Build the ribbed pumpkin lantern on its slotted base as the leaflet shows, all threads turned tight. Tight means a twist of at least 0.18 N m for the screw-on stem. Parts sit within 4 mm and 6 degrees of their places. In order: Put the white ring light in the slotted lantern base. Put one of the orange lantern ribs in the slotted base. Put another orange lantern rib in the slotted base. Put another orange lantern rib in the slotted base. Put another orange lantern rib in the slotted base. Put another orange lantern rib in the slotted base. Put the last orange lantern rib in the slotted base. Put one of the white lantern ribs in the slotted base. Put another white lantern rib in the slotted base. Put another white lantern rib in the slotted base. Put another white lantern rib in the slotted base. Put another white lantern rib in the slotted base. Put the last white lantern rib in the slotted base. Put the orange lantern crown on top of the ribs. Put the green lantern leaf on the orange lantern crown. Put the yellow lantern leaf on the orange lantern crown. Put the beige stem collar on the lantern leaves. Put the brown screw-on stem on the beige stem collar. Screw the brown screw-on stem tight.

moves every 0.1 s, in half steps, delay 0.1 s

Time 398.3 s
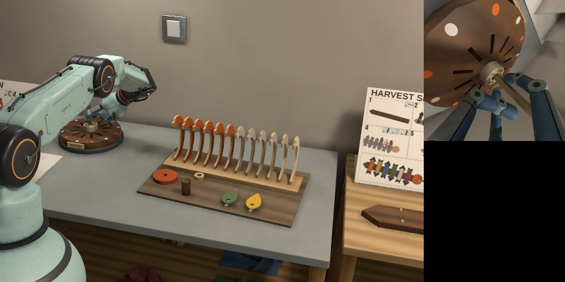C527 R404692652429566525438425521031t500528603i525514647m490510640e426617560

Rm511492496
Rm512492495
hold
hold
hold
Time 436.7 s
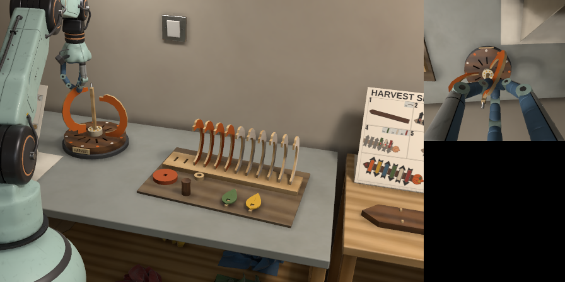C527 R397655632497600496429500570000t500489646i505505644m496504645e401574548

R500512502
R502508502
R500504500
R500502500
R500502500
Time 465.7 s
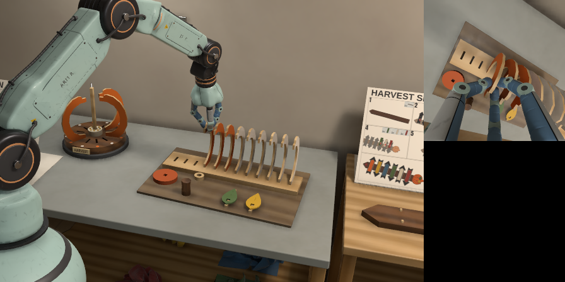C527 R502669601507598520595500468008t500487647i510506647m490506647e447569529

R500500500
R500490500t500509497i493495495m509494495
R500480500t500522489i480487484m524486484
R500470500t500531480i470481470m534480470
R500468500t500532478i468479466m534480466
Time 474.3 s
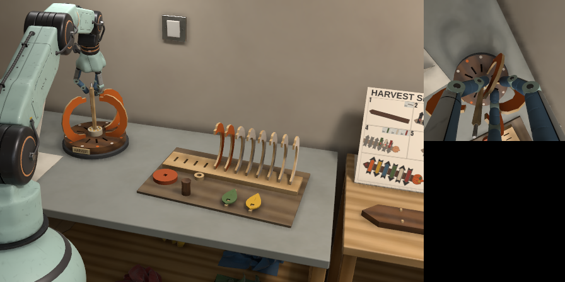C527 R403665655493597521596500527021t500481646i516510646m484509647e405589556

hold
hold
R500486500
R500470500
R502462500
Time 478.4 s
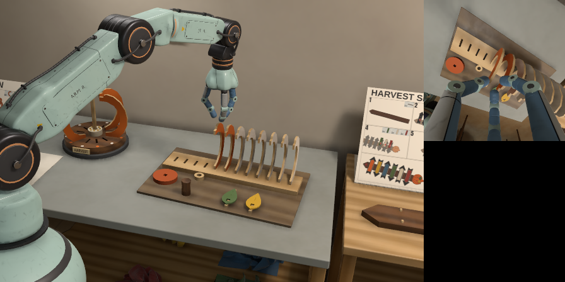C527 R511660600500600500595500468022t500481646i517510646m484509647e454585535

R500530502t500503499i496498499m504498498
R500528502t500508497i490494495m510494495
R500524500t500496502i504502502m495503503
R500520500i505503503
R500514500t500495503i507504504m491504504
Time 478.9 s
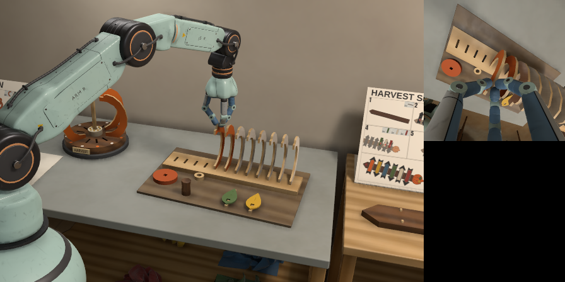C527 R511667600500600500595500468010t500485645i510506644m490507644e455587536

Rt500498501m496502502
hold
hold
Rm501499500
Rt500504500i497498500m504497499
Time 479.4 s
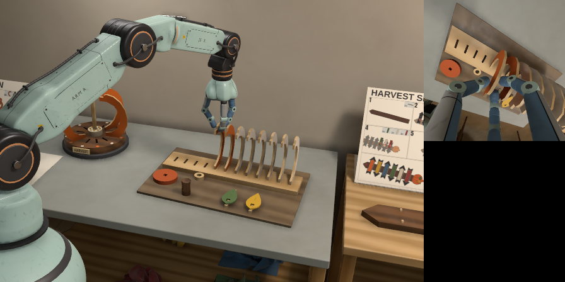C527 R511668600500600500595500468020t500482647i515509647m484509647e455587536

Rt500505500i495497500m506497499
R500502500t500505500m505497500
Rt500505500i495497500m504498500
Rt500501500i495497500m504497500
Ri495497499m500500499
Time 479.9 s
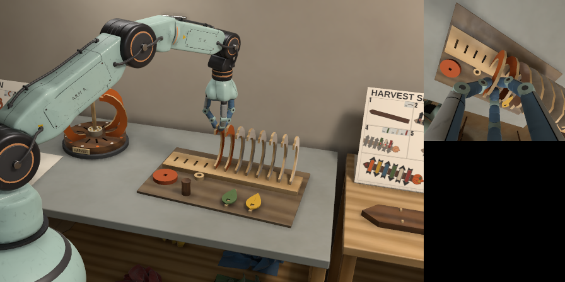C527 R511668600500600500595500468009t500487647i511507647m490507647e455587536

Ri494496499
R500494500t500507497i495496497m506496497
R500482500t500519490i481488486m521487487
R500472500t500530481i471481472m532481473
R500468498t500533476i467479465m533479467
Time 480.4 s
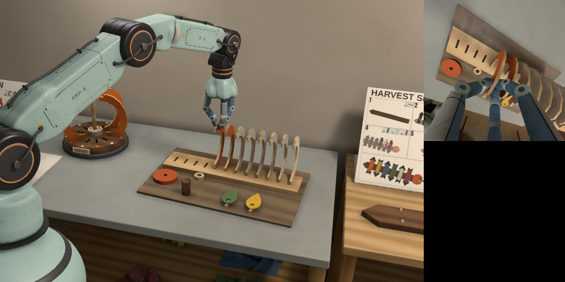C527 R511666600500600500595500468002t500488647i505505646m494505645e455587536

R500478498t500531478i466479465m533480467
R500488500
Ri467479465
hold
hold
R494490501500494500500
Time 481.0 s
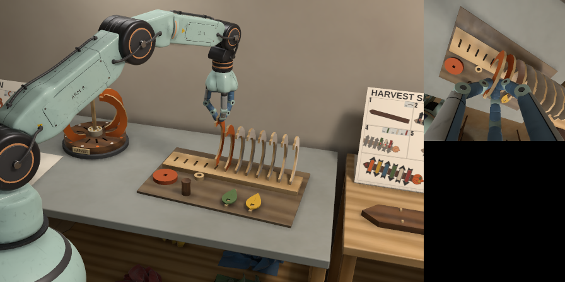C527 R511662600500600500595500468000t500489646i505505646m495505645e455585535

R485480505500484500500
R465476510500464500500
R448482514498446500500
R436488516498434500500
R432492519500428500500
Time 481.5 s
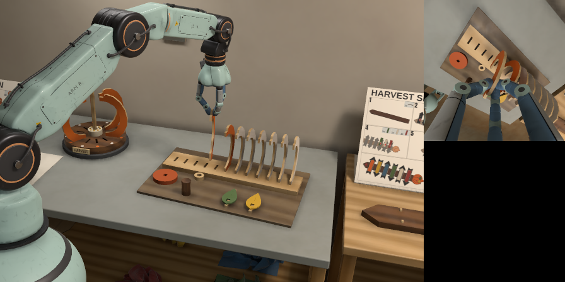C527 R504657602500600499600500493000t500489646i505505646m495505645e450580535

R428494519500424500500
R428496519498424500500
R428498519498422500500
R430498519498424500500
R428496519498426502500
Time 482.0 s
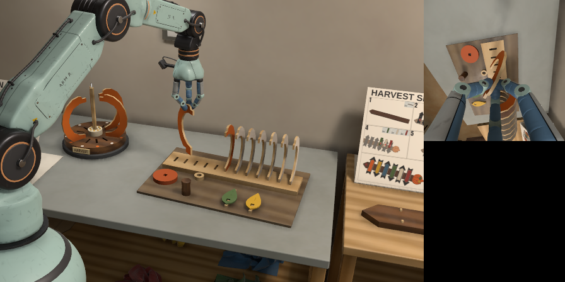C527 R485656607501600499580500559000t500489646i505505646m495505645e440572536

R430496519498426502500
R428498519498424502500
R428498519498424502500
R430496519498426502500
R430496519500426500500
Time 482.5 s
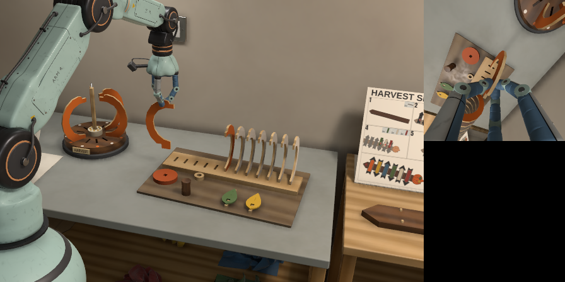C527 R465655612501600498522502598000t500489646i505505646m495505645e430568538

R430496519500426502500
R428496519498424502500
R430496519498424502500
R430496519498426502500
R428496519498424500500
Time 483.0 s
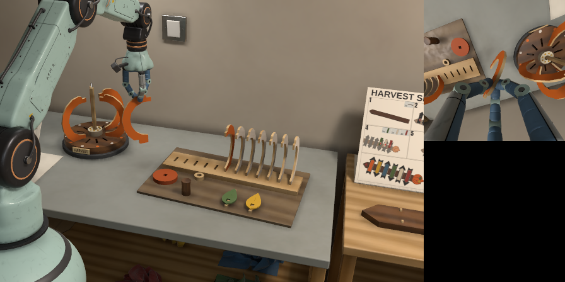C527 R446654618501600497453503588000t500489646i505505646m495505645e421566539

R430496519498424500500
R428496519498424502500
R428496519498426502500
R430498517498426502500
R430500517498426502500
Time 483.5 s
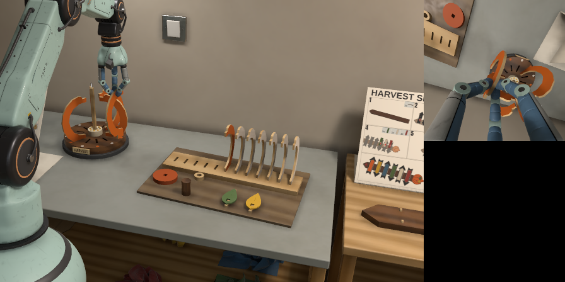C527 R427653623502600496406503535000t500489646i505505646m495505645e413567542

R438502518498434502500
R446504516498442502500
R459512512498456502500
R475518507498472502500
R489516504500486500500
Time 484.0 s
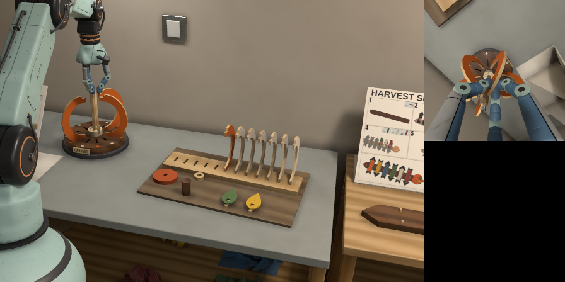C527 R411654627502600496402501478000t500489646i505505646m495505645e406570545

R496512501
R500508498
R502504500
R502502502
R500504500
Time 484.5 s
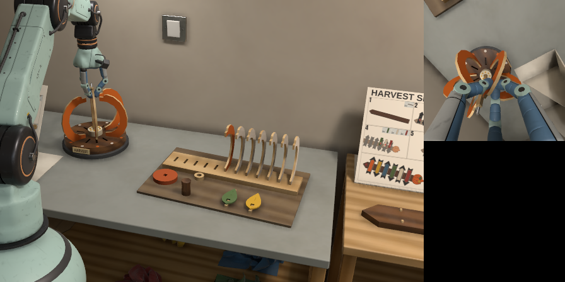C527 R410657627502600496404501472000t500489646i505505646m495505645e405571546

R500502500
hold
hold
R498504500
R496508503500502500500
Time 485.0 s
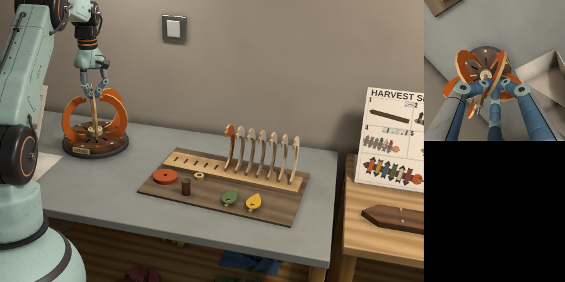C527 R410658628502600496404501472000t500489646i505505646m495505645e405571546

R496510503
R498508500
hold
hold
hold
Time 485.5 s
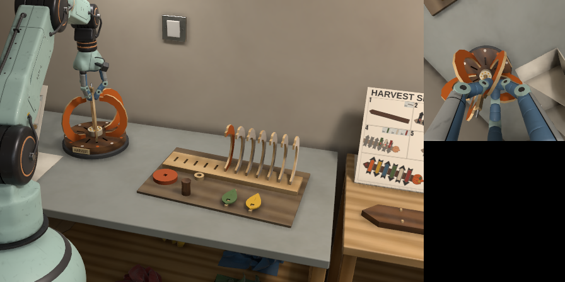C527 R409660628502600496404501473000t500489646i505505646m495505645e405572547

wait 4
R502500500
hold
hold
R500500500500498500500
hold
R500500500500498500500
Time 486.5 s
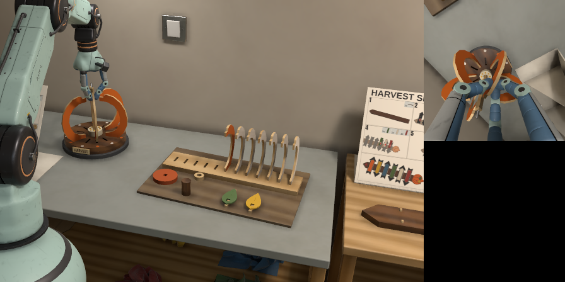C527 R409660628502600496404501473000t500489646i505505646m495505645e405572547

hold
R500500500500498500500
hold
R500500500500498500500
hold
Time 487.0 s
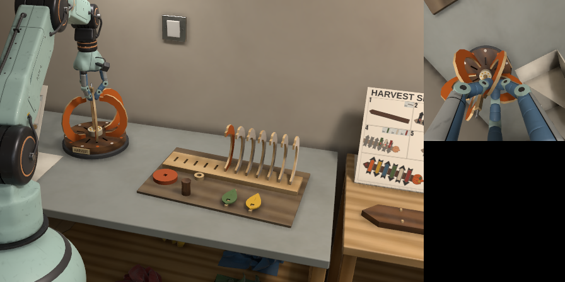C527 R409660628502600496404501471000t500489646i505505646m495505645e405572547

hold
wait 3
R500508500
R500516500
hold
hold
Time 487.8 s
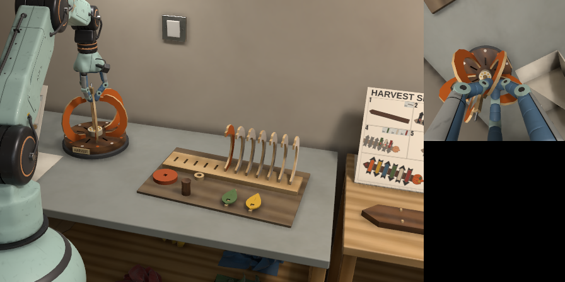C527 R409661628502600496404501471000t500489646i505505646m495505645e405573547

R500500500
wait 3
R502506498
R501510496502500502500
R501510494504500501500
R501508496
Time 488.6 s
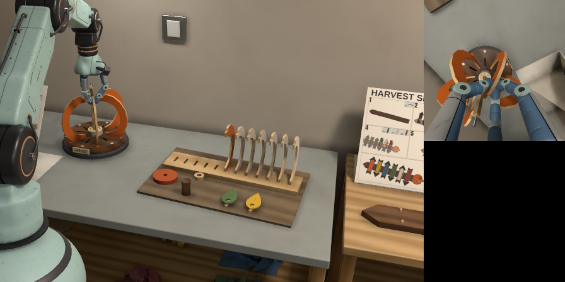C527 R409663627502600497404501471000t500489646i505505646m495505645e405572547

R502508498
hold
R500502500
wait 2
Rt500517491i481488485m518488486
Rt500499500i499500500m501500500
Rt500498500i502501500m498501500
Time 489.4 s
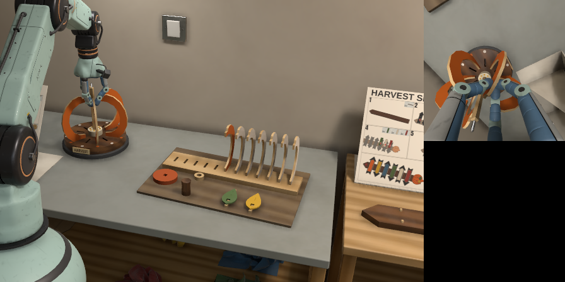C527 R410664627502600498404501471001t500489646i505505646m495505645e405571546

Rt500496500i503502500m497502500
Rt500493499i508504499m492504500
Rt500492500i508503500m492503501
Rt500496500m493502501
Rt500500501i504501501m495501501
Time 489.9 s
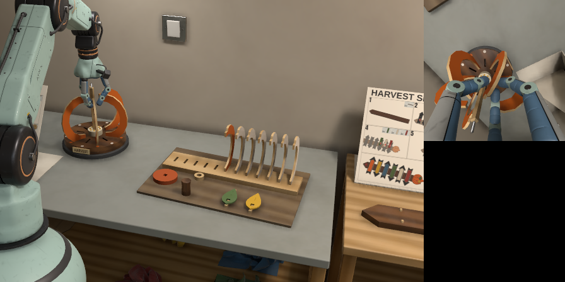C527 R410665627502600498404501471019t500480646i514509646m487509646e405571546

Rt500502500
Rt500501500
hold
hold
R500486500
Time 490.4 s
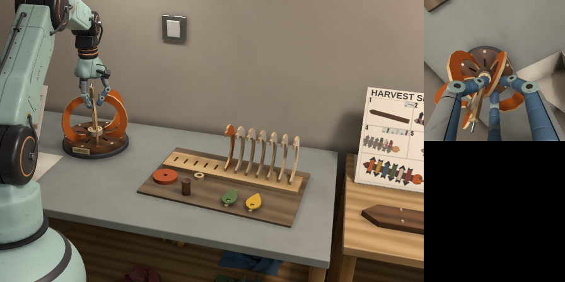C527 R410664627502600498404501471022t500481647i516509647m484510647e405571546

R500470500
R502462500502502502500
R506462497502506500500
R521468492502520500500
R537476489502536500500
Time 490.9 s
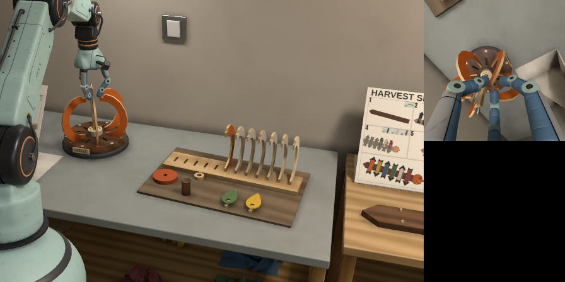C527 R411656626502600499403501474022t500481647i516509647m484510647e405568544

R556484485504556499500
R570492481506568499500
R575496478508574501500
R573498478508574501500
R575500478508574501500
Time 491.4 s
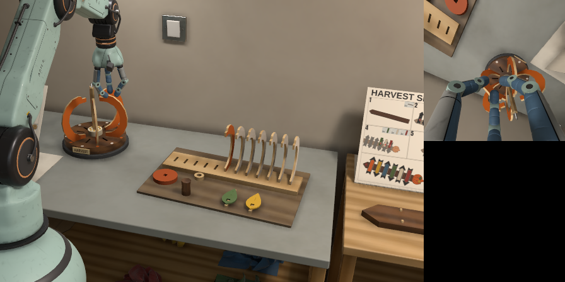C527 R428653622502600504405501532022t500481647i516509647m484510647e412563539

R575500478509574502500
R575500478509576504500
R575500478507574505500
R575500478507574505500
R573500478509574504500
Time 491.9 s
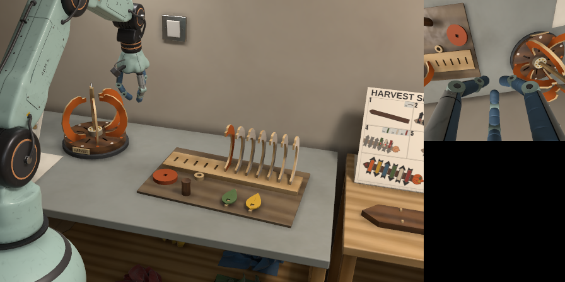C527 R448653616504600509448494585022t500481647i516509647m483510647e420559533

R573500478509574506500
R573500478509572506500
R575500478509572506500
R573500478510572508500
R575498478510574510500
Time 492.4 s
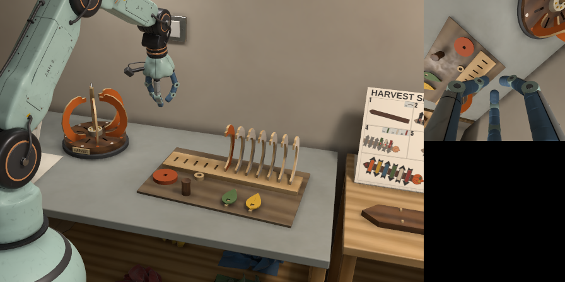C527 R468653610506599514515485598022t500481647i516509647m483510647e428558529

R575498478510574510500
R573500478510572512500
R573500478512574512500
R575498478512574512500
R573498478510570512500
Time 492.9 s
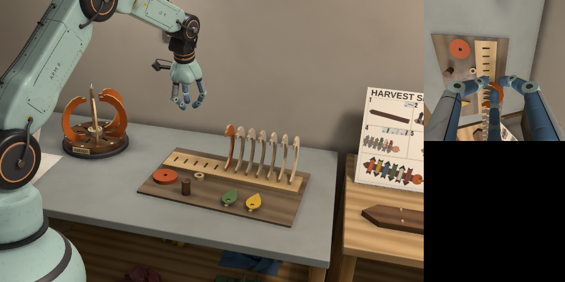C527 R489653604507598520576482562022t500481647i516509647m483510647e436559526

R573500478511572514500
R575502478513572516500
R573504478513570516500
R571506479511568516500
R560512483509558515500
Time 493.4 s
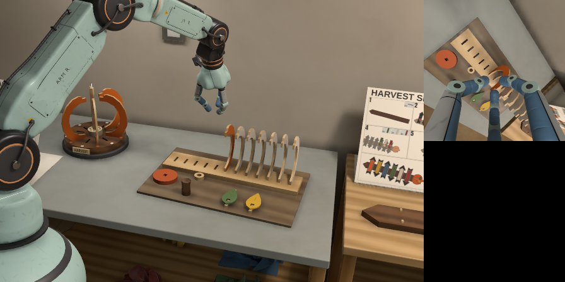C527 R509653598508596526600492499022t500481647i516509647m483510647e446563523

R548518487508546511500
R531524490505530505500
R515526495503516504500
R504518499
R502510500
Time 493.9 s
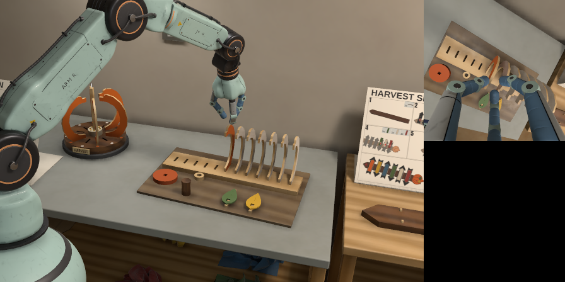C527 R518659595509596528595501468022t500481647i516509647m483510647e452568523

R500504500
R498504500
R498504500
hold
hold
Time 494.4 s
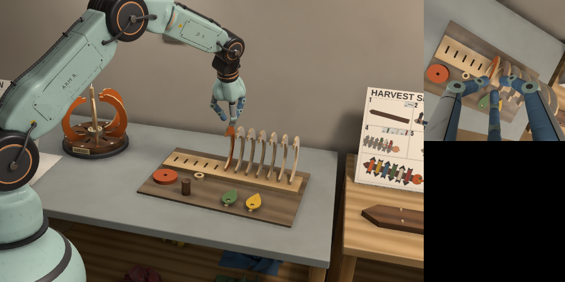C527 R518660595509596528595500468022t500481647i516509647m483510647e453568523

hold
R500512500t500503499i497498499m503498499
R500524500t500507497i492495496m508495496
R500532500t500503499i496498499m503498499
R500530500t500499501i502501501m499501501
R500524500
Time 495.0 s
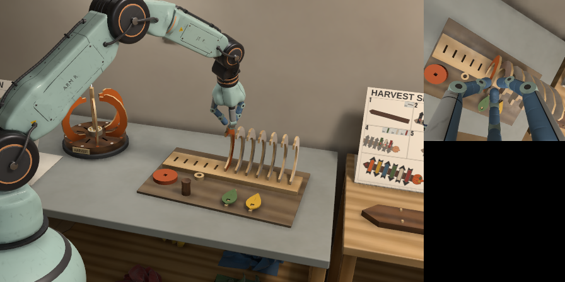C527 R518665595509596528595500468011t500486645i511506645m489507644e453570524

R500518500
R500512500
hold
hold
hold
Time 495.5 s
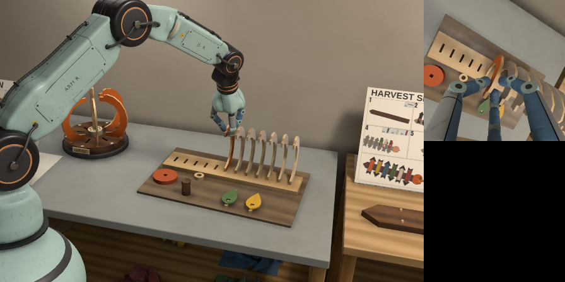C527 R518669595509596528595500468018t500483647i515509646m486509646e454571525

hold
Rt500505500i496498500m503498500
R500502500
Rt500505500i496497500m504498500
Rt500505500i496497500m504498500
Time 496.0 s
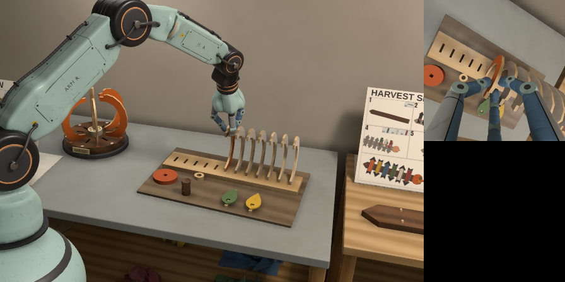C527 R518669595509596528595500468013t500486647i513508647m487508646e454571525

Rt500500499i500499500m504497500
R500500500m504497500
R500492500t500508496i491494495m507495495
R500480500t500521489i476486484m520488485
R500470500t500531481i467480471m530482472
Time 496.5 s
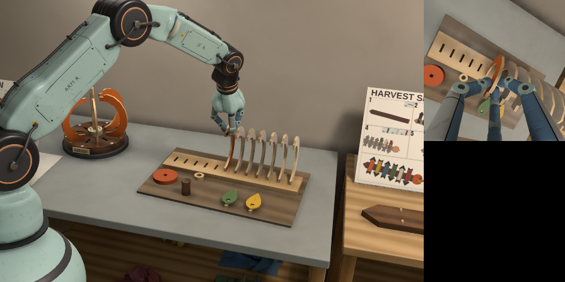C527 R518668595509596528595500468007t500487646i510506646m492506647e454571525

R500468500t500532478i469479469m530480470
R500478500m529479470
Rt500529479i469479468m530479469
hold
hold
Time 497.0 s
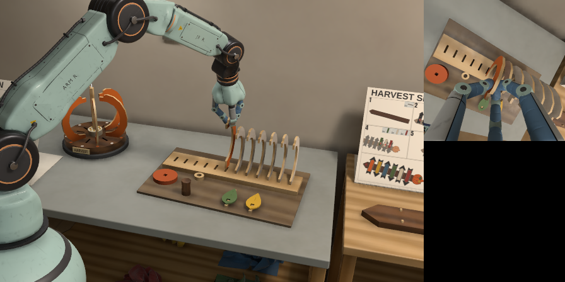C527 R518662595509596528595500468001t500491646i505506645m495506644e453569523

R489484504498498500500
R473464509498492502500
R448452516499482504500
R425446524499476506500
R412448529498472509500
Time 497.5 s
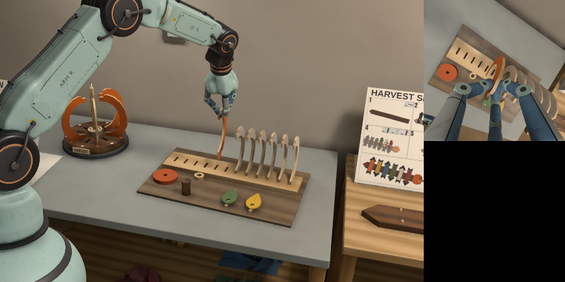C527 R510655598505596527597502477001t500491646i505506645m495506644e450566523

R406448530498470509500
R406452532500470510500
R406454532502470510500
R406456532502470510500
R406456532502470510500
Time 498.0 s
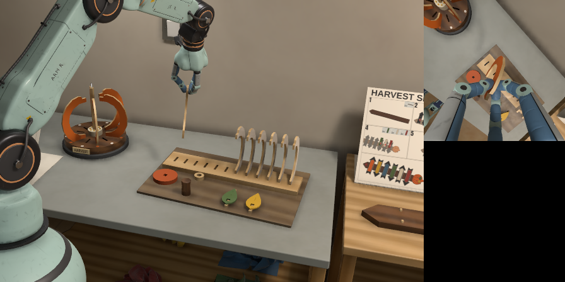C527 R484641606490596526599509504001t500491646i505506645m495506644e439559523

R404456532502468512500
R404458532504470511500
R404460532506470511500
R405462534506470511500
R403464536506468509500
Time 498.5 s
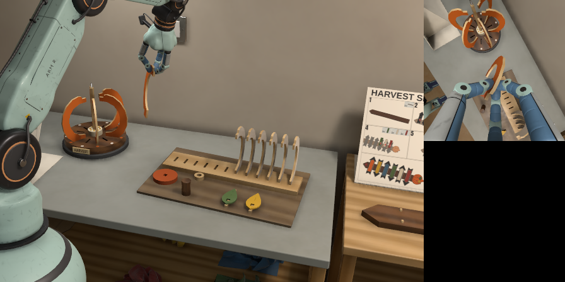C527 R457629615474593524593518533001t500491646i505506645m495506644e431556525

R403468536508468509500
R401470539510468510500
R402474541510468508500
R406482540511468506500
R406488542513468506500
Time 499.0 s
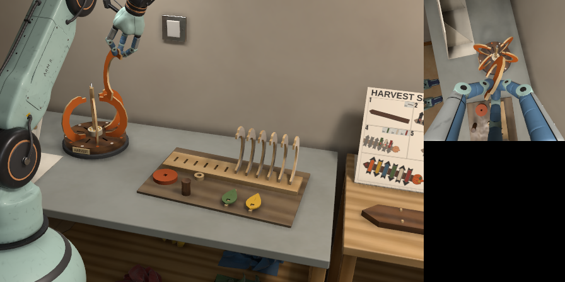C527 R430621626460589521577520560001t500491646i505506645m495506644e424558531

R416498540513470504500
R422506539513470502500
R432518537512472500500
R437526534512472498500
R447534530509476496500
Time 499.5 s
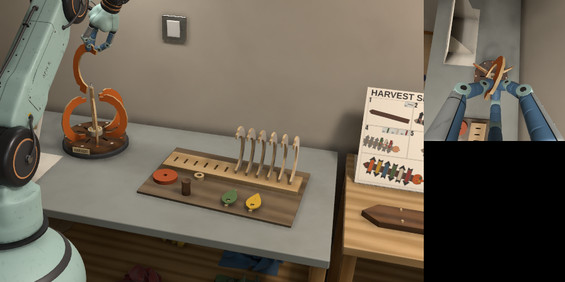C527 R408623636454587519557513581001t500491646i505506645m495506644e418564539

R458540524509478492500
R462558523506476489500
R462578523505472485500
R468588522503474485500
R477582517501478486500
